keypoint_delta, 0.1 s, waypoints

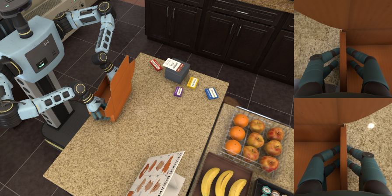R -225 984 614, 53 82 -23, -34 -4 -94, 3, tips 19 -10 130, 19 9 130, -19 9 128, -19 -11 127. L -142 982 831, 56 81 -18, -36 4 -93, 9, tips 19 14 130, 19 -11 129, -19 -20 130, -19 26 130. Base. Camera 1883, -1 80 60, 100 1 0

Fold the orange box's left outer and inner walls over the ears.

R500509500502497492505497500t500515493i500476487m500486493r500511495 L499514501507496508500497491t500495500i500506499m500505499r500495499 B500500500
